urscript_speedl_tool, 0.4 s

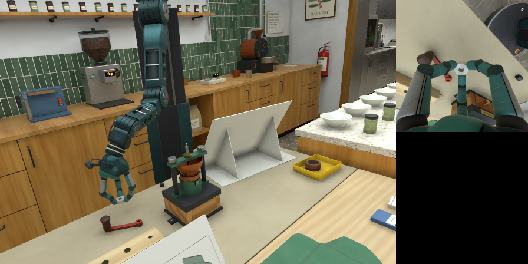R -301 466 760, 0 100 0, 67 0 74, 24, tips 0 -22 152, 17 10 152, -18 10 152. Base. Camera 1334, -3 32 95, 100 8 0

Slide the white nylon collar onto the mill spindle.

speedl(in_tool([-0.118, 0.063, -0.195, 0.00, 0.01, -0.53]), a=5)
rq_move(238)
set_thumb([0.000, 0.000, 0.000])
set_index([0.000, 0.000, 0.000])
set_middle([0.000, 0.000, 0.000])
set_base([0.000, 0.000, 0.000])
